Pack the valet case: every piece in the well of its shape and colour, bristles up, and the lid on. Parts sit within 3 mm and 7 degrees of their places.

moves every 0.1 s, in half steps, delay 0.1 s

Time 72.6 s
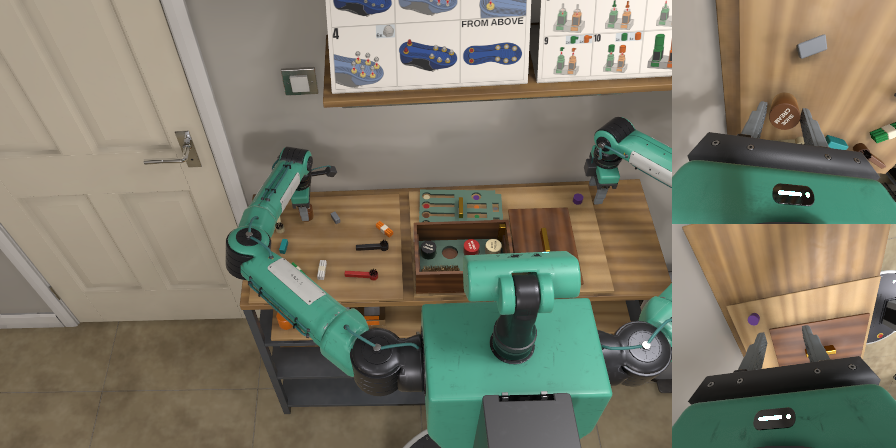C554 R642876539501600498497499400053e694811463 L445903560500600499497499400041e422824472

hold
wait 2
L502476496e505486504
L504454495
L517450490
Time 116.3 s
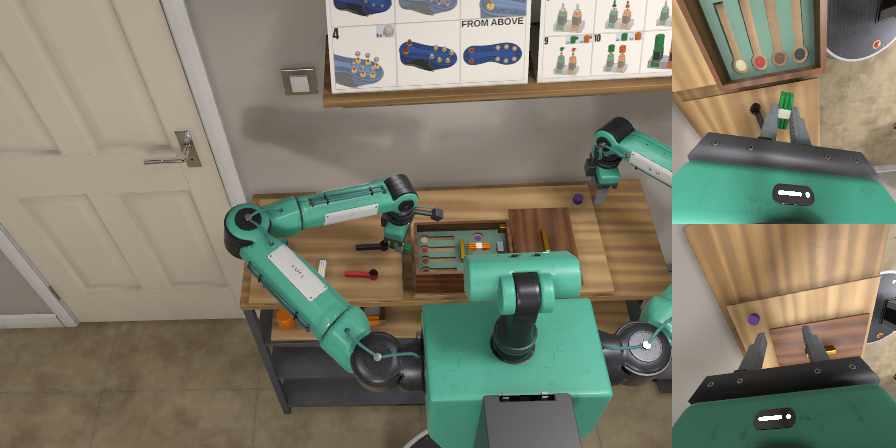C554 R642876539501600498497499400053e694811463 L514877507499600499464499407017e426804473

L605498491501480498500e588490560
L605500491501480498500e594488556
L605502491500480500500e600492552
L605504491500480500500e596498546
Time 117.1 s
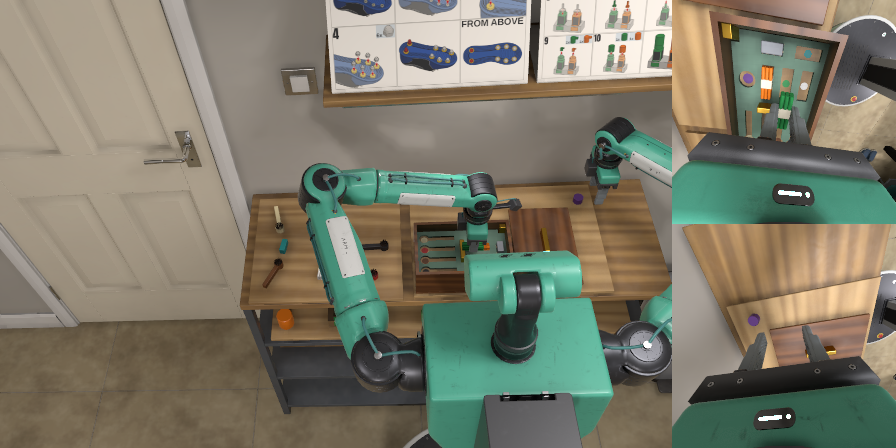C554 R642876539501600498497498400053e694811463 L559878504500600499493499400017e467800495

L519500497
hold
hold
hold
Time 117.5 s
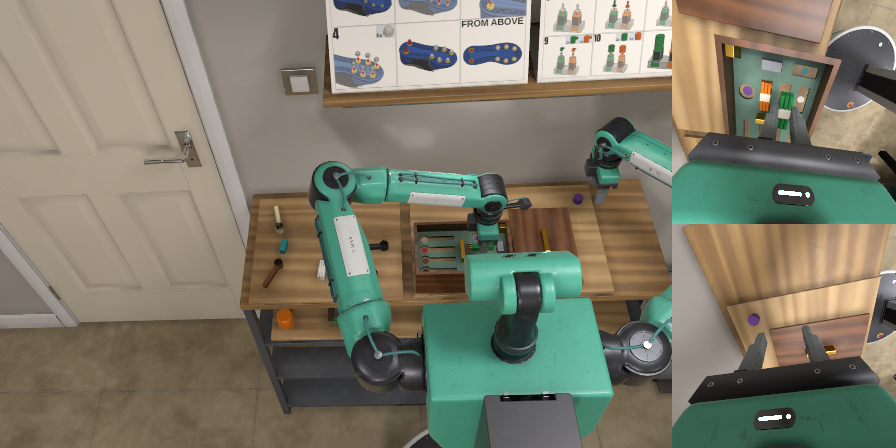C554 R642876539501600498497499400053e694811463 L563879504500600499495499400017e472801497

L499498497
hold
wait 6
L496498498
hold
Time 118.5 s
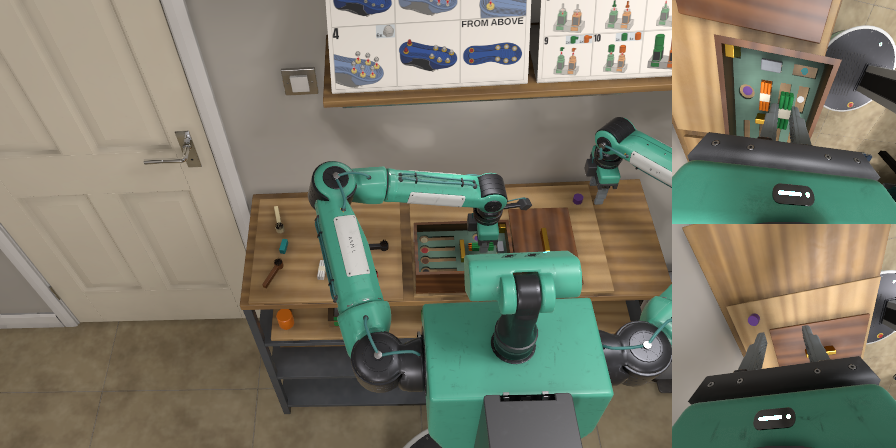C554 R642876539501600498497498400053e694811463 L563879504500600499495499400017e472801497

hold
hold
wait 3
L496522498
L496546498
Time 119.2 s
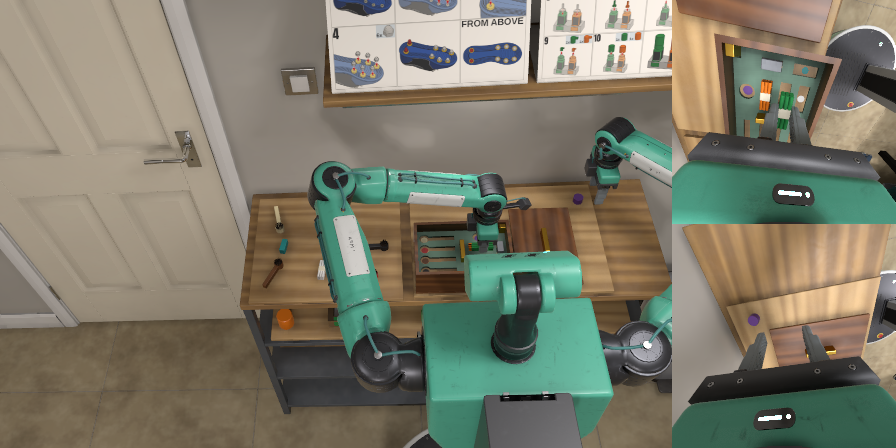C554 R642876539501600498497499400053e694811463 L563879504500600499495499400017e472801497

L499542497500498489500
L501528498499500480500
L499520497500500485500e475522498
L497516497
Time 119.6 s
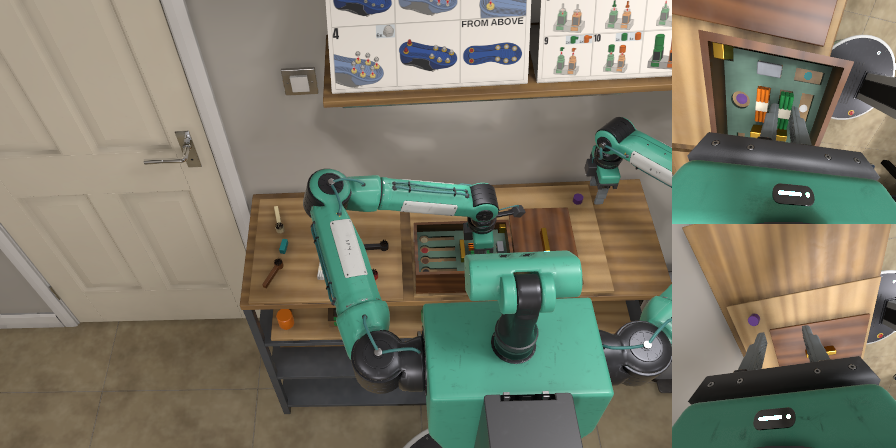C554 R642876539501600498497498400053e694811463 L563888504509600499496499400017e468808497

L497508497
L494504500
L494502500500500506500
L496502498500500511500
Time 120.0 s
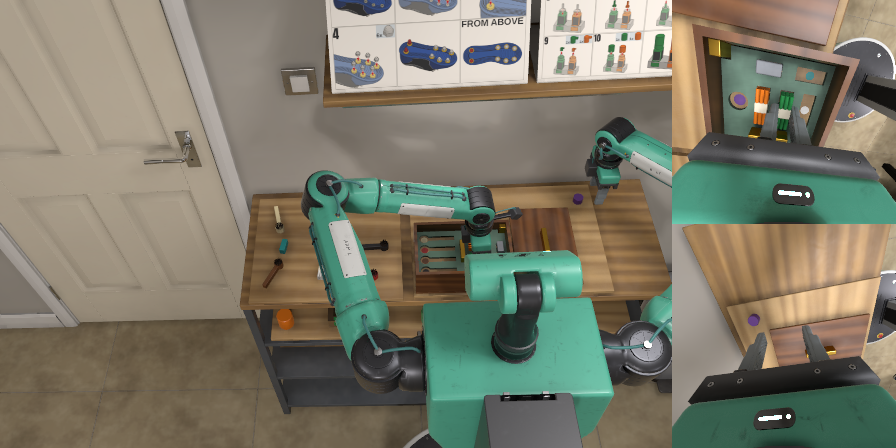C554 R642876539501600498496499400053e694811463 L562890504509600499496499400017e467809497

L499504497501500513500
L499504497502500512500
L499502497501500507500
hold
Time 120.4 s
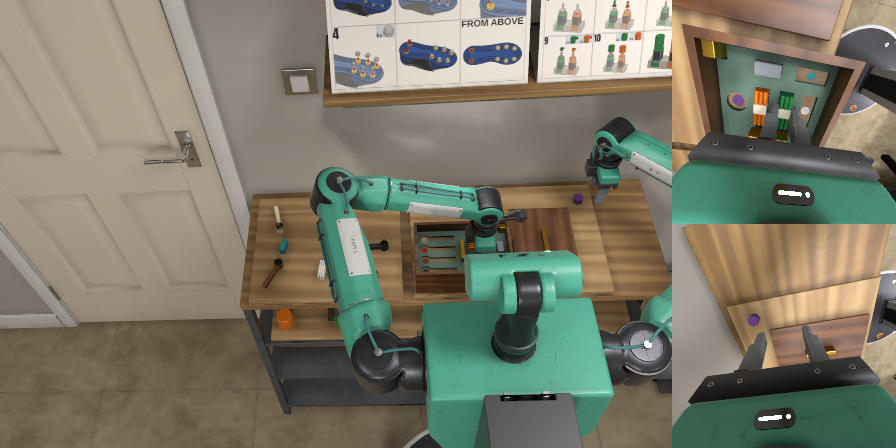C554 R642876539501600498497498400053e694811463 L563891504500600499496499400017e473808498

hold
hold
L499498497500500500510
L499498497500500500506
hold
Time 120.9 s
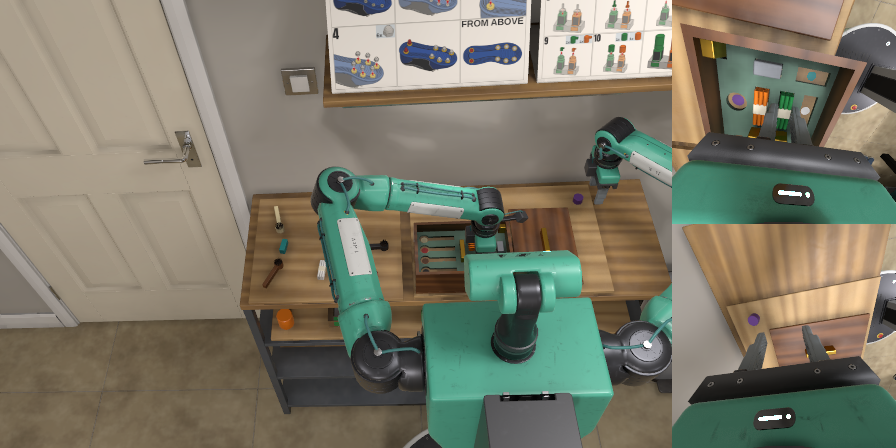C554 R642876539501600498497499400053e694811463 L563891504500600499496499400027e473808498

L498498499
hold
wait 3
L499486497
L499470497
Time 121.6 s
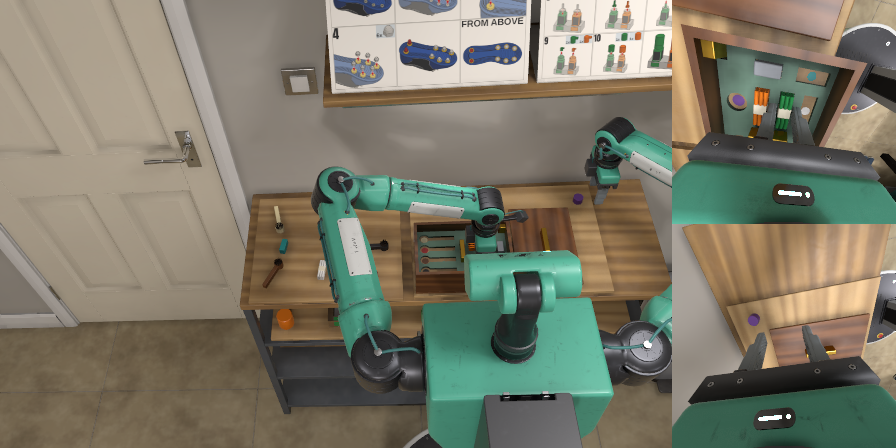C554 R642876539501600498497498400053e694811463 L563891504500600499496499400023e473808498

L497458497
L494452498e492472492
L481456505500494500500
L462466513500486500511
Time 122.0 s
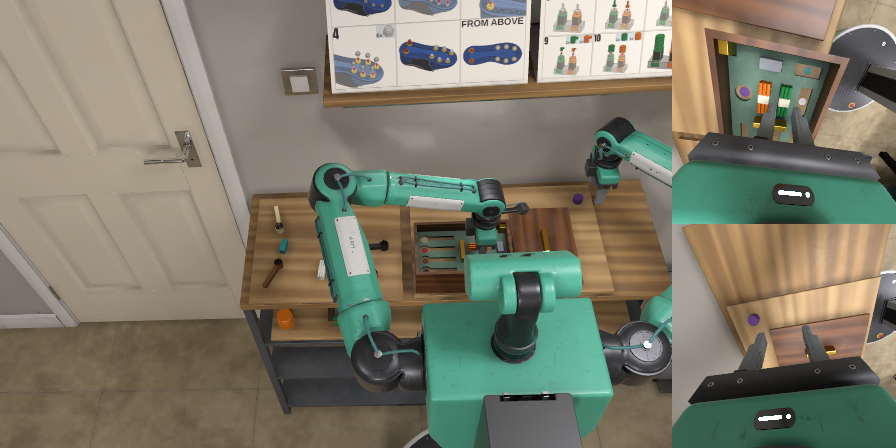C554 R642876539501600498497498400053e694811463 L562882504500600499497499400023e472803497

L440482521500478500500
L419494529500470500500
L406500533500466500500e425500473
L401500535500464500500e420500467
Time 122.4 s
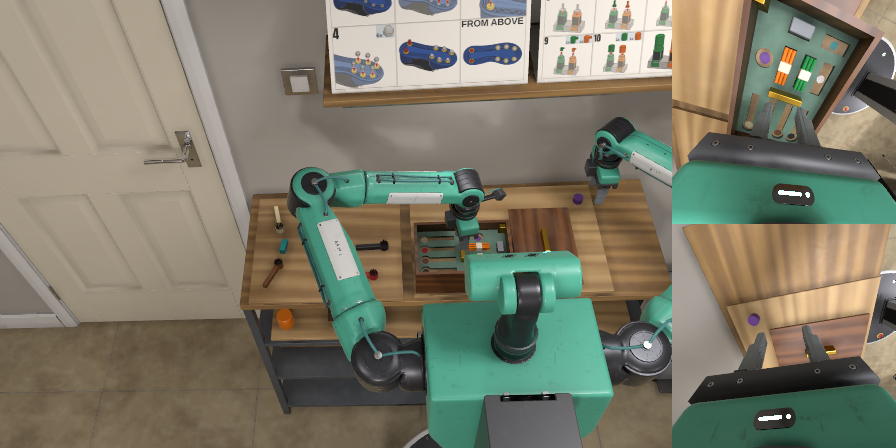C554 R642876539501600498497498400053e694811463 L547879510500600499516499401034e460801493

L401500535500464500500e423508466
L401500535500464500500e428508464
L399500536500464500500e434506462
L399500536500464500500e440510462
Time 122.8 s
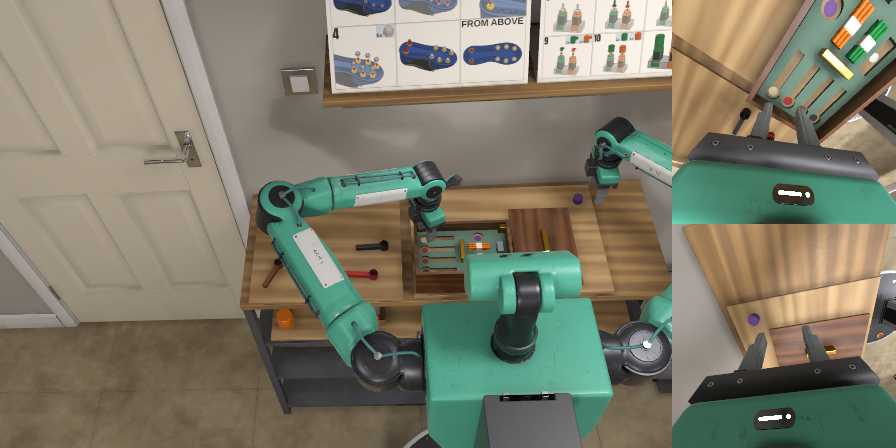C554 R642876539501600498497499400053e694811463 L525879518500600499543499409034e443801485

L401504535500462500500e444510462
L401508535500462500500e452512465
L401512535499464502500
L401516535501464503500
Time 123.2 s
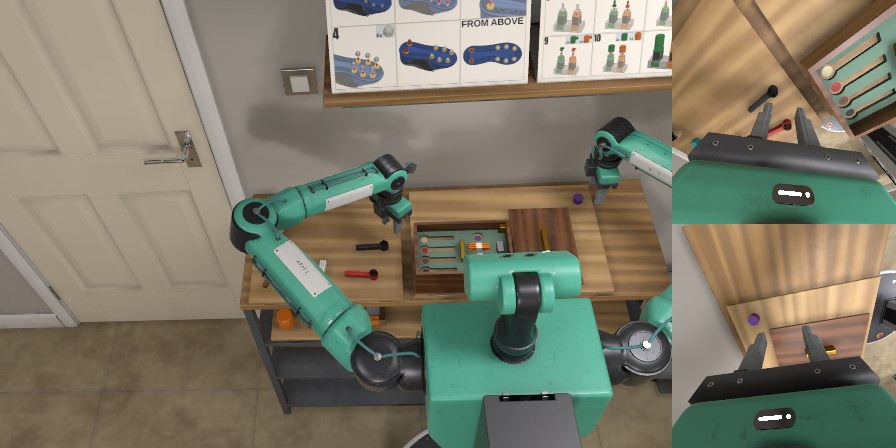C554 R642876539501600499497499400053e694811463 L503881527501600499567499426034e429803476

L403518536502464501500
L403518536500464500500e470514473
L401518535500464500500e477510477
L401518535502464501500e480514481
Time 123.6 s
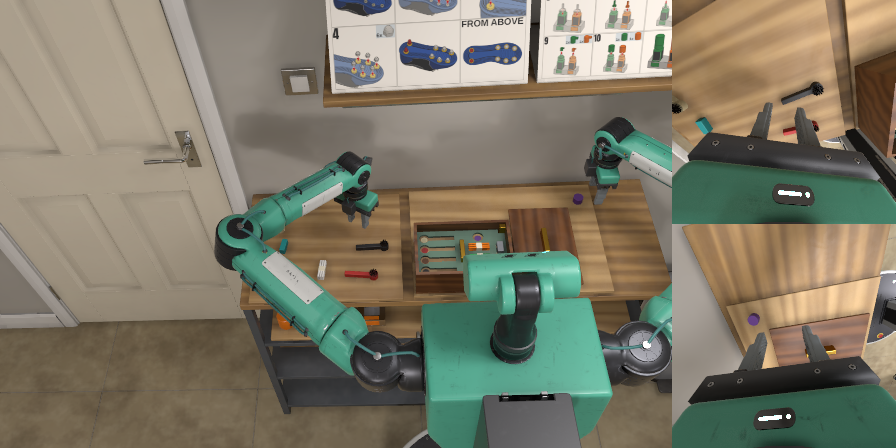C554 R642876539501600498497498400053e694811463 L481885535500600499585499447034e420807468

L401518535502464501500e483518484
L401518535501462503500e487516488
L403518536499462502500e495512496
L403518536500464500500
